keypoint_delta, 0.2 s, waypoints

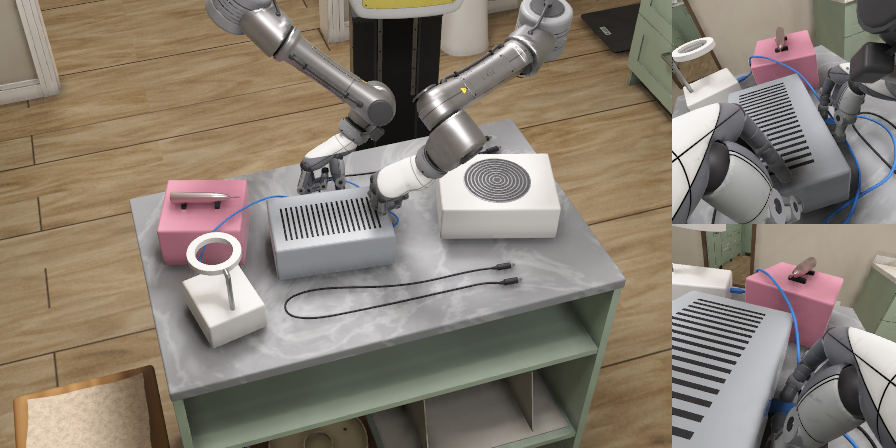R -59 1302 1416, 0 91 -42, -100 -4 -7, 3, tips 17 36 122, 19 65 123, 7 47 72, -11 45 64. L 72 1236 1352, -4 94 34, 96 -6 27, 7, tips 16 -34 134, 16 -68 135, 7 -47 80, -11 -43 72. Base. Camera 1338, -2 69 72, 100 3 0

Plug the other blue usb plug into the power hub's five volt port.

R500500499510501501491501500t499493501i499506500m499500507r500499506 L500505499505499503495500500t500500500i498490502m500500500r500500500 B500500500
